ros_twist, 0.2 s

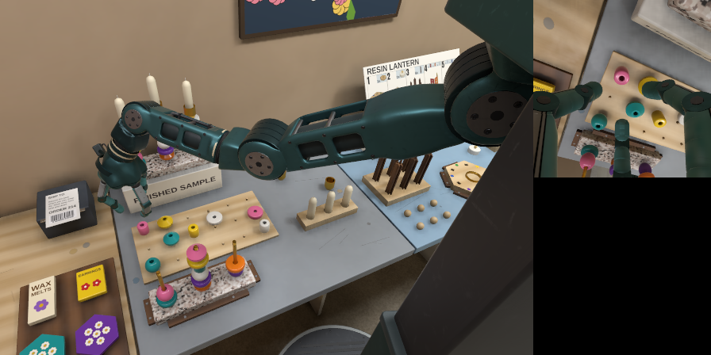R 293 573 117, 0 -1 -100, 27 -96 1, 51, tips 0 -34 153, 29 17 153, -29 17 153. Base. Camera -283 315 730, 73 -7 -68, -7 -100 3

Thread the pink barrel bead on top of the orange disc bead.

twist: {linear: {x: 0.000, y: -0.001, z: -0.098}, angular: {x: 0.00, y: 0.00, z: 0.00}}
gripper: {position: 0.051}
thumb: {thumb_x: 0.000, thumb_y: 0.000, thumb_z: 0.000}
index: {index_x: 0.000, index_y: 0.000, index_z: 0.000}
middle: {middle_x: 0.000, middle_y: 0.000, middle_z: 0.000}
cmd_vel: {linear: {x: 0.000, y: 0.000}, angular: {z: 0.00}}
